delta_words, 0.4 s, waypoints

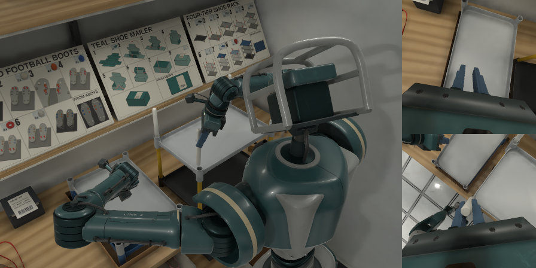R -8 743 950, -36 93 0, 0 0 100, 15. L -298 919 883, -35 84 42, 77 0 64, 18. Base. Camera 1127, 0 60 80, 100 1 0

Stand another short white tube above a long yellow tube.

R right 2 tipright 2 close 15 L right 0 B500500500
